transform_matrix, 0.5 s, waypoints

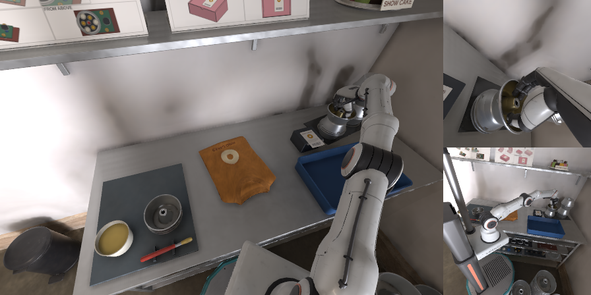R 978 -48 1029, 23 -25 -94, 86 50 8, 49, tips 21 30 176, 34 101 178, 9 100 178, -14 58 88, -31 55 79. Base. Head 26 50. Camera 13 190 1646, 58 28 -77, 44 -90 0
matrix: -0.451 0.862 0.231 0.978 0.829 0.501 -0.251 -0.048 -0.332 0.079 -0.940 1.029; gripper: 0.049; thumb: 0.021 0.030 0.176; index: 0.034 0.101 0.178; middle: 0.009 0.100 0.178; ring: -0.014 0.058 0.088; little: -0.031 0.055 0.079
base: 0.000 0.000 0.000
head: 0.455 0.873

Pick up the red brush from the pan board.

matrix: -0.441 0.838 0.323 0.970 0.817 0.523 -0.242 -0.041 -0.372 0.157 -0.915 1.072; gripper: 0.047; thumb: 0.021 0.033 0.176; middle: 0.009 0.100 0.177; ring: -0.014 0.057 0.093; little: -0.030 0.055 0.085
